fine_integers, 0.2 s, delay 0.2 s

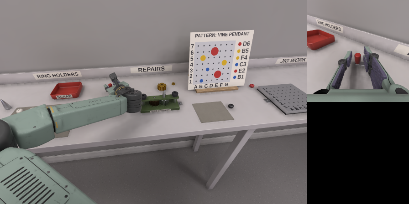R 834 205 40, 80 54 -27, 58 -80 12, 32. Camera 240 -1 444, 76 0 -66, -1 -100 0
83390,20464,3956,-21529,-8097,-17053,3225

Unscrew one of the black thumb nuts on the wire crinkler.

83396,20452,5219,-21530,-8096,-17043,3221
